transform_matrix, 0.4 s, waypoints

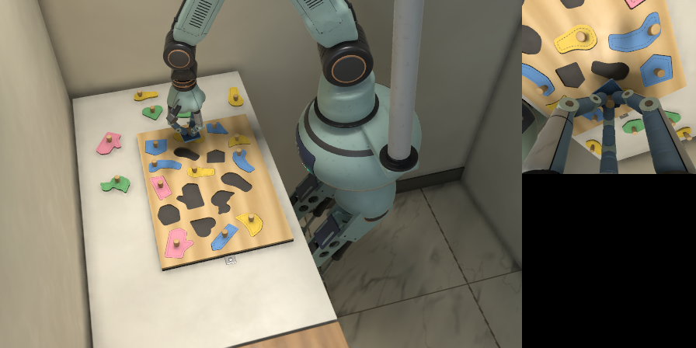R 349 -74 75, 0 0 -100, 47 -88 0, 8, tips 0 -11 146, 12 7 145, -10 5 146. Base. Camera 462 1026 1103, -18 -65 -74, -96 27 0
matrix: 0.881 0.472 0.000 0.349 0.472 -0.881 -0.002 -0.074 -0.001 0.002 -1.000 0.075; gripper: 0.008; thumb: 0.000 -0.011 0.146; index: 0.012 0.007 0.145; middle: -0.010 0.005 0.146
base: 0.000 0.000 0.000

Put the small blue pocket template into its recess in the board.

matrix: 0.989 0.147 -0.012 0.295 0.147 -0.989 -0.003 -0.020 -0.012 0.001 -1.000 0.053; gripper: 0.000; thumb: 0.000 -0.002 0.141; index: 0.000 -0.001 0.138; middle: 0.002 -0.002 0.138
